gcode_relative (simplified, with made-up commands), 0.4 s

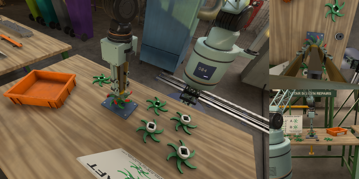R 742 -326 913, 0 0 -100, -100 2 0, 42. Base. Camera 1098 -48 1320, -65 -36 -68, -54 84 8

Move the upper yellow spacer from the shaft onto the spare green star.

G91 G1 X0.2 Y-0.7 Z19.2 A0.0 B0.0 C0.0 S26.7
